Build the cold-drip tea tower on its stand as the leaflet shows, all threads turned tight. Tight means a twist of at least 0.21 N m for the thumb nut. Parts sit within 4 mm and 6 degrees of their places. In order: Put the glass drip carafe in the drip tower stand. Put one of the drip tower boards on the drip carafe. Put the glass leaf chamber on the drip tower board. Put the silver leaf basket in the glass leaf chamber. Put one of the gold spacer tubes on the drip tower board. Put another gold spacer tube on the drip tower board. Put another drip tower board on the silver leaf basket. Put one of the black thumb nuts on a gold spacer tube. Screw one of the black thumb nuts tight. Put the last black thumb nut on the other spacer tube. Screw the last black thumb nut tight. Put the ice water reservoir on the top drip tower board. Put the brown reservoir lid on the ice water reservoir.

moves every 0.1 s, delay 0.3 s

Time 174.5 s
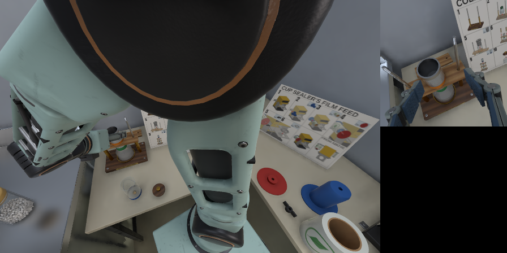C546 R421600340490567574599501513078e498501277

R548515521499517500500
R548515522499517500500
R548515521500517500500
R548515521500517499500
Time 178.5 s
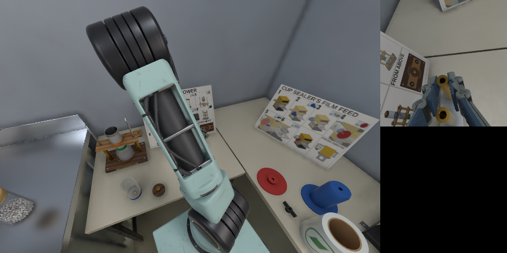C546 R514640380563568538551500414018e476516311

R496456499500492500500
R491457498500491500500
R482459497500490499500
R473463495500489499500
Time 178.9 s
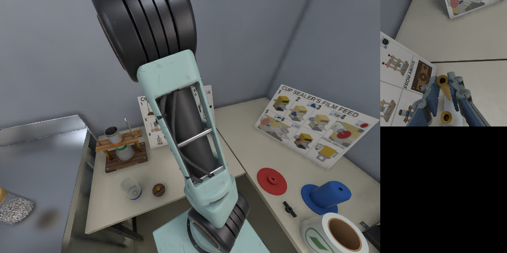C546 R514626380559568543559500419018e487507301

R463469492500487499500
R455473490500486500500
R453476490500487500500
R453478490500487500500
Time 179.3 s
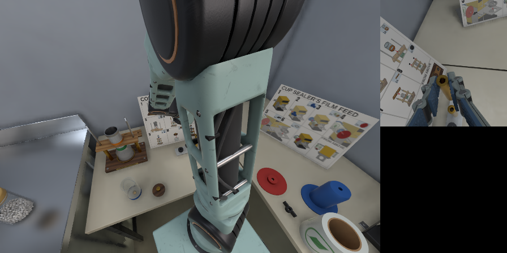C546 R507608378552568551570500429018e502501286

R452479490500487500500
R451477490500486500500
R452478489500486500500
R452478489500486500500
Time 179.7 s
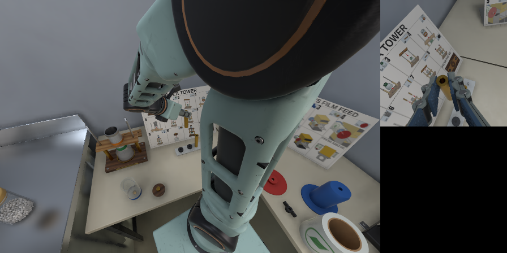C546 R487597373541568561583500445018e510499279

R452478490500487500500
R453478490500487501500
R452478489500486501500
R452477489501486500500
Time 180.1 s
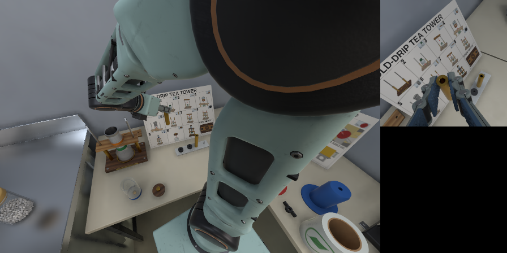C546 R465587368527568568593499464018e512499276

R453478490500486500500
R456481493500487500500
R467486503500490501500
R480493512500494501500
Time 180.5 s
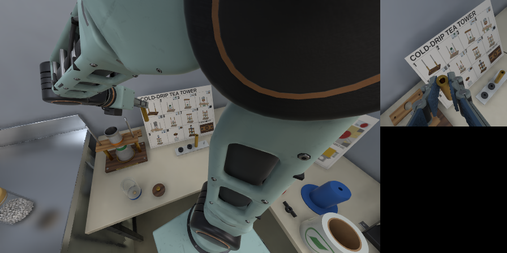C546 R444577363513568572599500483018e510499276

R492498511500497501500
hold
R501500500501499500500
hold
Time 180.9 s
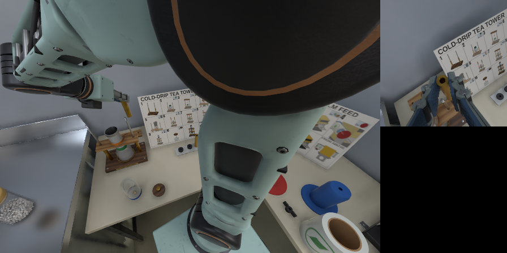C546 R430571363502568573600500498018e506499277

hold
R494500497
R488501495
R488504495
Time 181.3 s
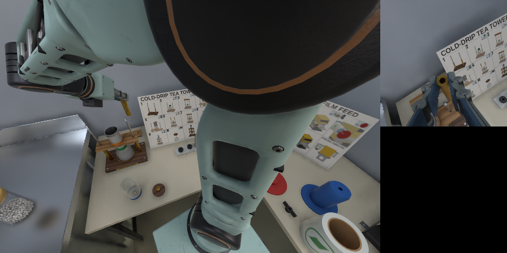C546 R429571364500568574600500499018e506499277

R492505497
hold
R499500499
hold
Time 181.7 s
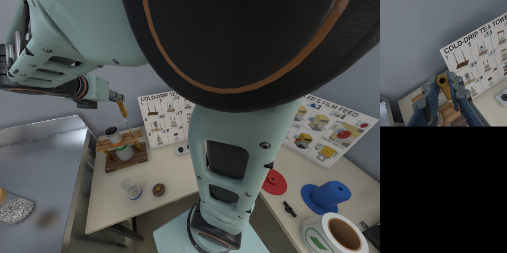C546 R426572362501568573600500499018e503500278

R500500500
hold
R500502500
R500504500
R500505500
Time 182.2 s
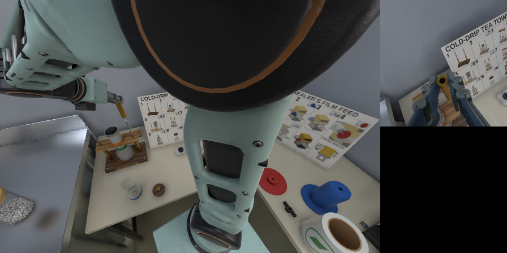C546 R425573362500568573600500499018e503500278

R501505500
R501505500
R500504501
hold
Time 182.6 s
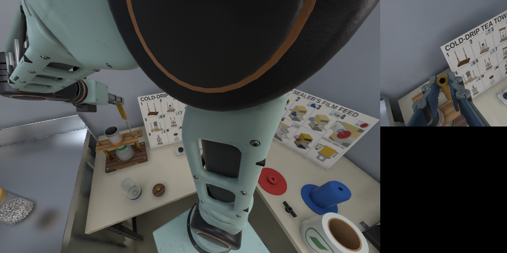C546 R425574362501568573600500499018e502500279

R500501500
hold
hold
R500508500
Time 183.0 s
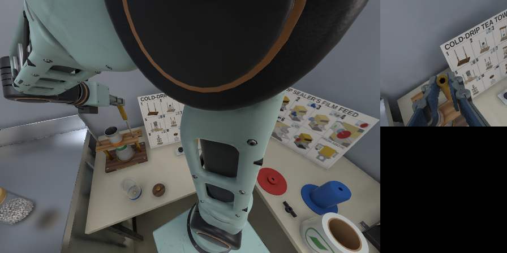C546 R425576362501568573600500499018e502500279

R500518500
R500528500
R500534500
R500538500
R500539500
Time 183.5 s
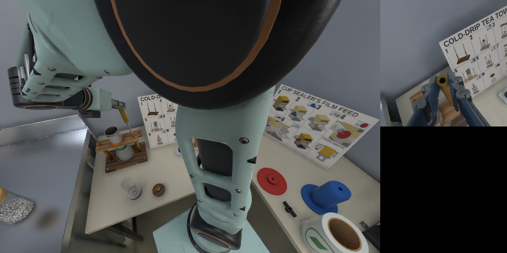C546 R425581362501568574600500499018e500500279

R501533499e482505502
R501527500
R500518500
R501512500
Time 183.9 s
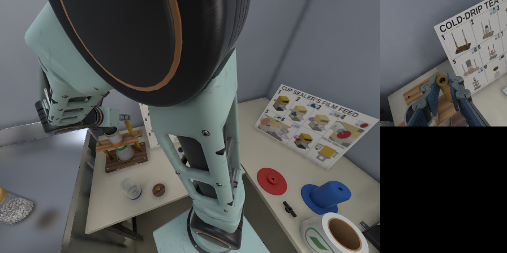C546 R425598362501568574600500499018e493502282

R501509500
R500508500
R500504500
hold
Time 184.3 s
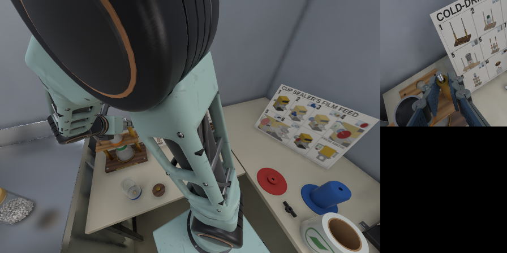C546 R425605362500568574600500499018e488503282

hold
R500500500500500500500
hold
hold
hold
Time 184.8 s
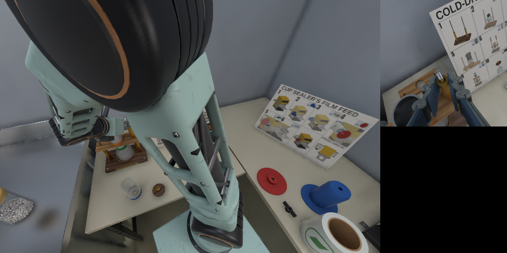C546 R425606362500567574600500499018e487503283

R500501500500500500527
hold
hold
hold
hold
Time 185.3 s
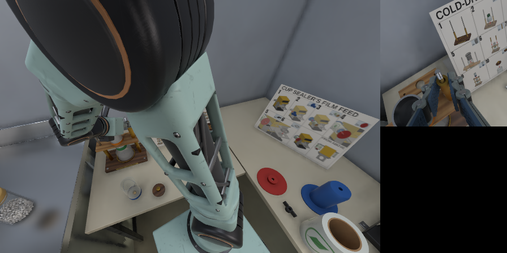C546 R425606362500567574600500499019e487503283

hold
R500498497500501500500
R500495487499502500500
R500491474500504500500
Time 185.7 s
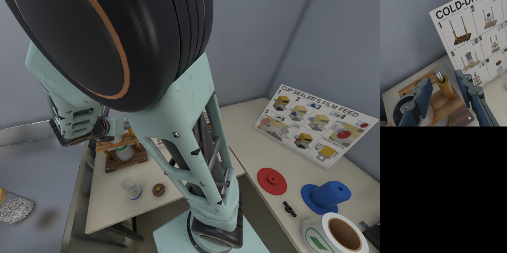C546 R425606362500567574600500499046e487503283

R503486462500507500500
R511486461500510499500
R529495475500513499500
R543506494500514499500
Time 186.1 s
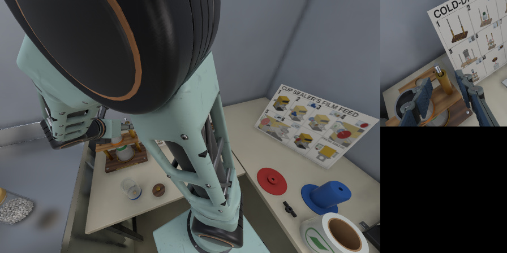C546 R425604356503568574600501496046e489503281

R549514509500513500500
R549518517500512500500
R548519520500512499500
R547519520500511499500
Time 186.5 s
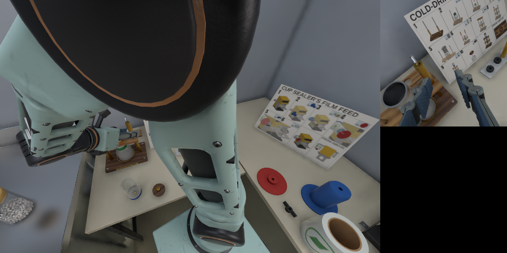C546 R436602346515567572598500479046e494501278

R547519520500511500500
R548518520500511500500
R547518519500511500500
R547518519500511500500
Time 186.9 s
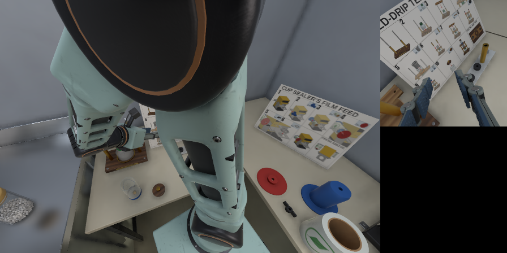C546 R457610354528567569593500463046e495501280

R547519519500511500500
R546518519500510500500
R545517519500510500500
R540515517500509500500
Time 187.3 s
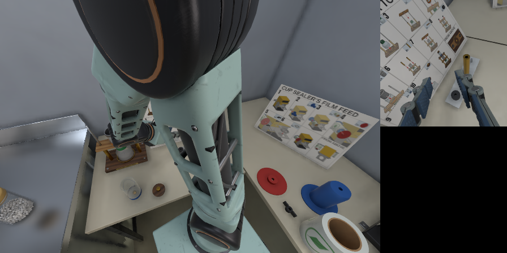C546 R478618363539567563585500447046e494502285

R531512513500507499500e487506513
R520508508501505499500
R509503504501502500500
hold
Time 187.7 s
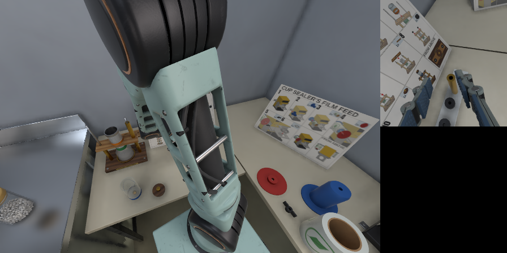C546 R497626372548567556576500435046e489504292

hold
hold
hold
R500508502
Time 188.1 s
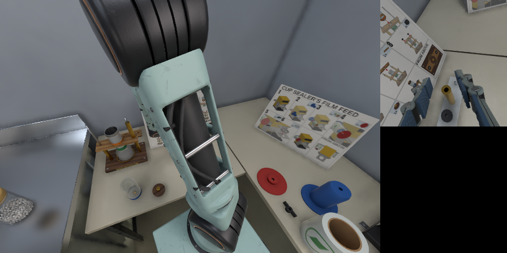C546 R503628374550567555573500432046e487506295

R500517504
R500521504
R500520503
R501518502
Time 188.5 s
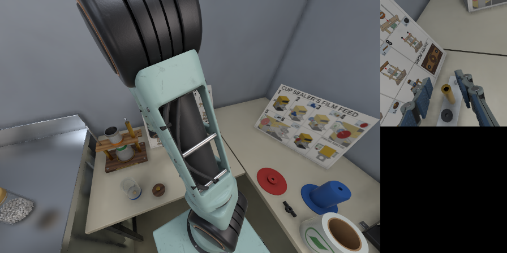C546 R503630375550567555573500432046e485506296

R500516500
R500509499
hold
R500500500
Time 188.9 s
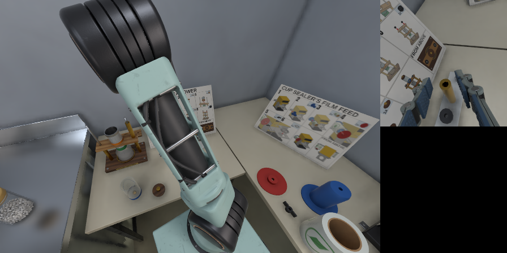C546 R503639376551567555573500432046e477512302

hold
hold
R499500498
R499499497
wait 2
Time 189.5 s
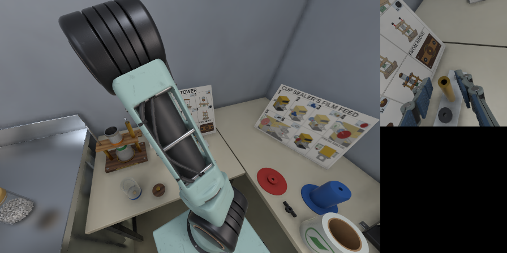C546 R503640376550567555573500432046e475513303

hold
R500500500500500500463
hold
hold
hold
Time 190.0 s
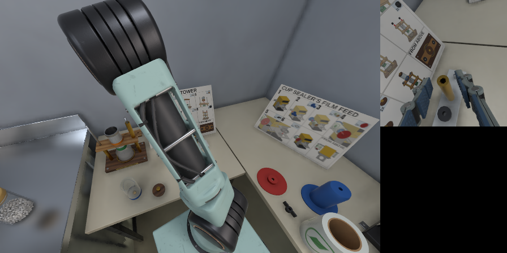C546 R503640375550567555573500432046e475513302

hold
hold
R500495500
R500485500500498500500
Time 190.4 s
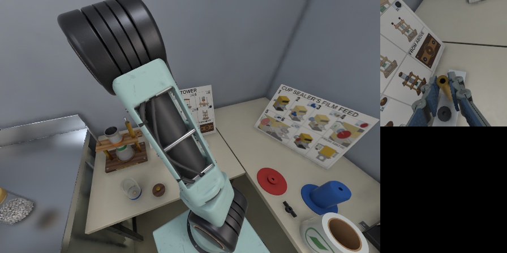C546 R503640375550567555573500432019e475513302

R499473499500497500500
R497463499500496500500
R488462497500494500500
R476466493500491499500
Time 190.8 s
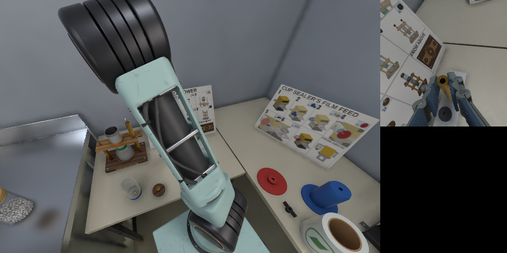C546 R503637375550567555574500433018e478511300

R465472490500490499500
R458477488500489499500
R455479487500488500500
R454480487500488500500
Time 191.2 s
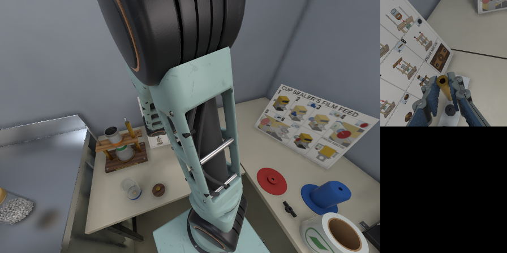C546 R497621373544567560581500441018e494502289

R454480487500488500500
R454480487500488500500
R455480486500488500500
R454480486500488500500
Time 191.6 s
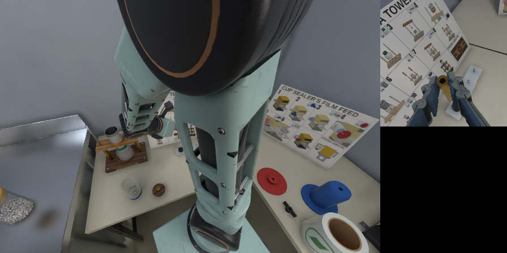C546 R478612367533567566590500456018e501500282

R454479487501488500500
R454480487500488500500
R454480486500488501500
R454480486500488501500
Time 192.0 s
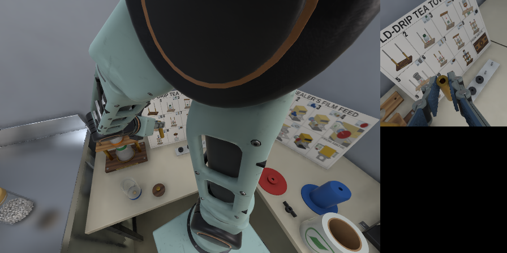C546 R458603360521567571596500473018e504500279

R454479486500487500500
R454479486500487500500
R454480486500488501500
R454480486500488501500
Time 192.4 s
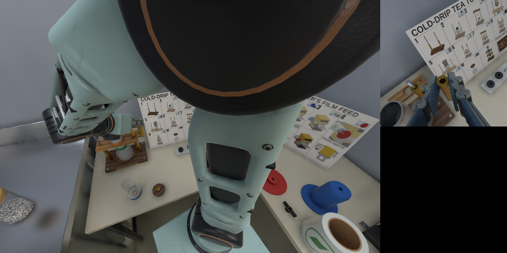C546 R438593354507567574600500490018e503500277

R454479487500487500500
R453478489501487500500
R457478497501487501500
R461478510500487501500
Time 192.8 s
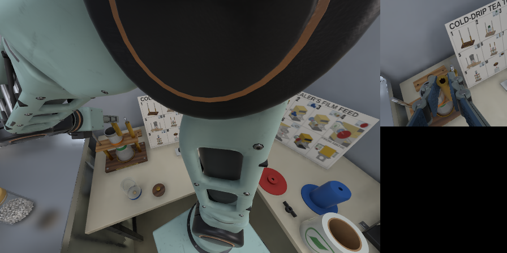C546 R418585347494567574600500508018e500500277

R471480520500489501500
R482486522500492501500
R492491517501495501500
hold
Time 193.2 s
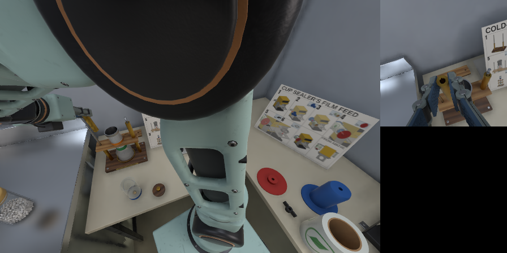C546 R399575346480567571596499527018e495501278

hold
R500500500500500500500
hold
hold
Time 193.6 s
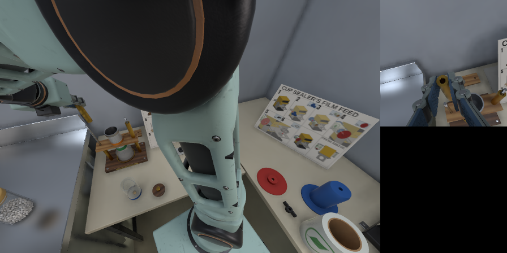C546 R394571353474567570594500535018e494501280

R495501495
R491502490
R491504490
R494505494
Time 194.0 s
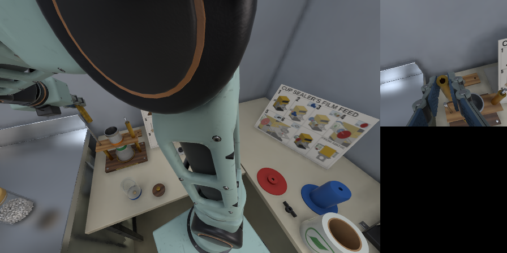C546 R394571353474567570594500535018e494501280

R497503497
hold
hold
hold
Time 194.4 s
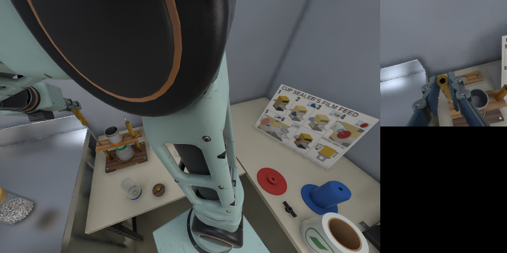C546 R390572349474567570594500535018e491502280

hold
R500502500
R500504500
R500505500
R500504500
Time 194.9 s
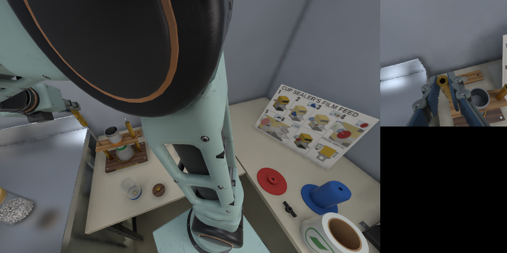C546 R390573349474567570594500535018e491502280

R500504500
R500504500
R500503500
hold
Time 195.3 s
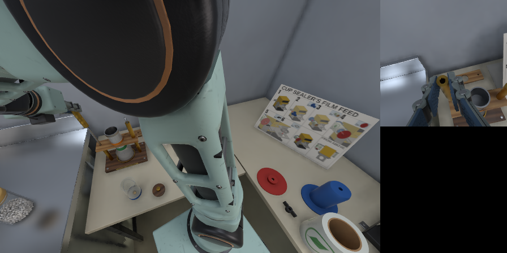C546 R390574349474567570594500535018e491502280

hold
R500508500
R500518500
R500528500e490502498
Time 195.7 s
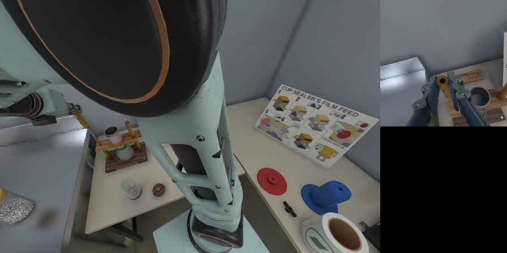C546 R390576349474567570594500535018e490502280

R500534500
R500538499
R500538500
R500533500
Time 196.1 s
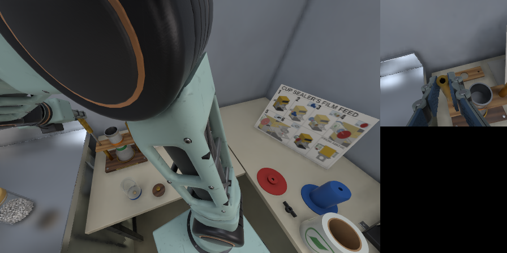C546 R390585349474567570594500535018e488503280

R500527500
R500519499
R500513500
R500509500
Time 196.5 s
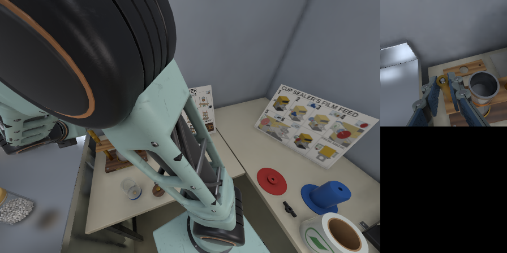C546 R390600349474567570594500535018e481505281

R500507500
R500504500
hold
R500503500
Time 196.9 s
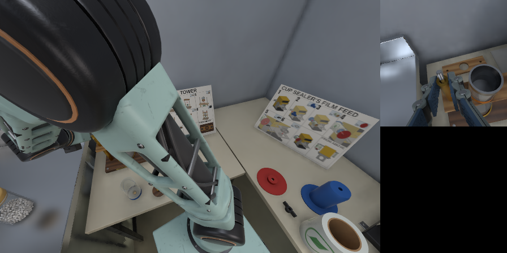C546 R390606349474567570594500535018e477507281

hold
R500500500
hold
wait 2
R500500500500500500531
